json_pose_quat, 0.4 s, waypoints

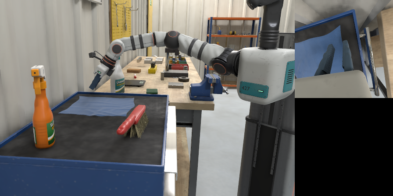R 476 -603 1018, 39 -37 -84, -68 -73 0, 30. Camera 1052 485 1286, -62 -74 -26, -77 64 1
{"arm": {"position": [0.476, -0.603, 1.018], "rotation": [0.104, 0.893, -0.351, 0.261], "gripper": 0.030}}

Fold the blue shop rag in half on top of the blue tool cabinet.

{"arm": {"position": [0.476, -0.600, 0.976], "rotation": [0.099, 0.894, -0.349, 0.262]}}
